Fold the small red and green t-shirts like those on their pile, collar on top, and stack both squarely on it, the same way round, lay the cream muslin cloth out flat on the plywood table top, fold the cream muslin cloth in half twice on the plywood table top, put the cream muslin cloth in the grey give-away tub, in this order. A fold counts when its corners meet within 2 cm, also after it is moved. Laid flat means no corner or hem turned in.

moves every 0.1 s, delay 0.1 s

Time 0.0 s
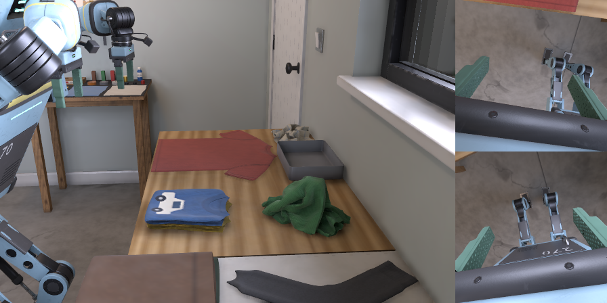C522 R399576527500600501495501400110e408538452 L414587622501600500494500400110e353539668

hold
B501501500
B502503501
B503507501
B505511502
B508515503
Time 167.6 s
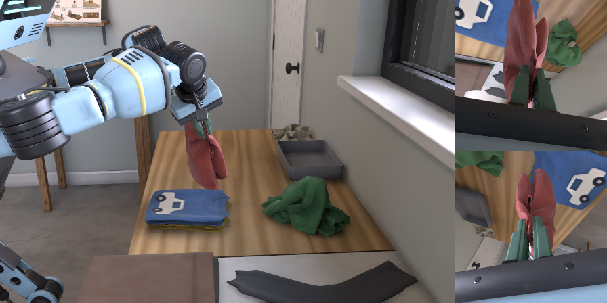C522 R489589498518586548414537465008e419561427 L478589529546586478586463534008e421566607

R507502496500511500500e498495497 L516502500500510500500
R507501496500511500500e498495498 L516502499499510500500
R508502496500511500500 L517502499499511500500
R508503497500511500500 L518503498500511500500
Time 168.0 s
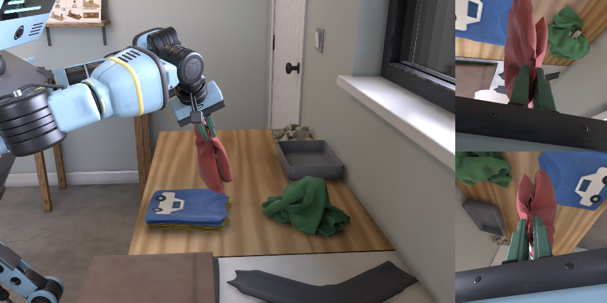C522 R492590496526586544410537479008e418559426 L485591529542586471591463521008e422568606

R509502498500509500500 L520502498500509499500
R510503498500508500500 L521503498500508499500
R513504498501508500500 L524503498500508499500
R516505497501507499500 L526504498499507500500
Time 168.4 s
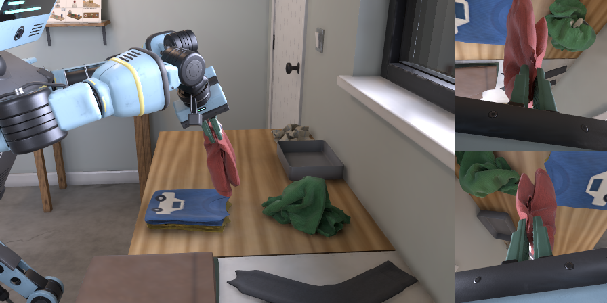C522 R497592495531586540408538492008e419559428 L496592528538586466592462508008e424569600

R519506497500507499500 L528506497499507500500
R520507498500507499500 L529506497500507499500
R519508499500507499500 L528507497500507499500
R518508498500507499500 L525507497500507499500
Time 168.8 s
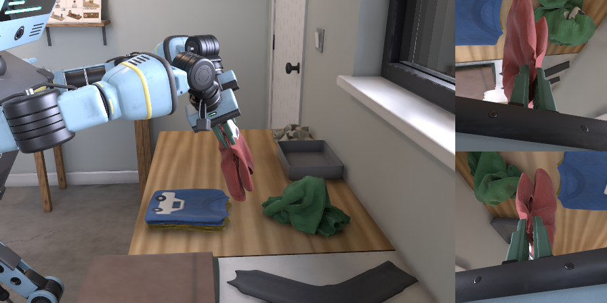C522 R505595494536586537408539500008e421560433 L507595527535586462593462500008e426570589

R515509498500507500500 L519509498500507499500
R511510499500507500500 L514510498500506499500
R506513499500505499500 L508513499500504499500
R502515500500503498500 L503515500500503498500
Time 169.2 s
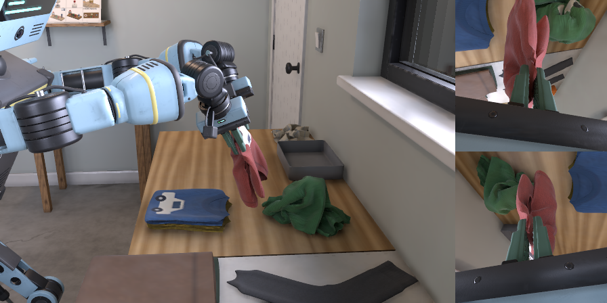C522 R510599493539585534408539508008e422562436 L513599527533585459592461492008e427570579

R500517500 L500517501
R499516500500501499500 L499516501
R495511500 L495511501500500499500
R489506500500500498500 L489506501500500498500
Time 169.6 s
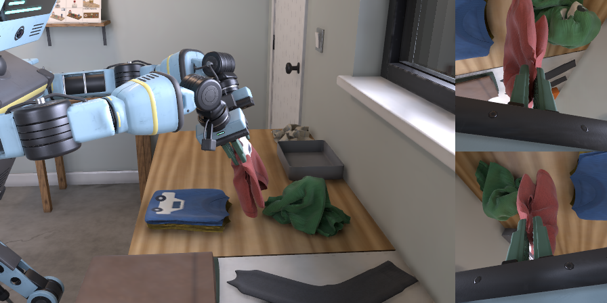C522 R509606493541585533409541509008e422565433 L512606527534585459591459491008e427575584

R483502502 L483503503500500498500
R478502502500500498500 L479502504500500498500
R477502502 L477503503
R478503502500500499500e492491484 L478504502500501499500
